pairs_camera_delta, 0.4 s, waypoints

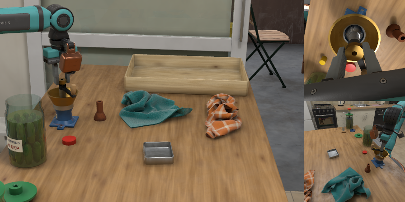R -318 -74 1794, -1 93 37, 83 -20 52, 30. Camera 767, 1 -93 -37

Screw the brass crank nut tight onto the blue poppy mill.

position x=+1 y=+1 z=+1 rotation rx=-0.8 ry=+52.3 rz=+21.0 grip=-29
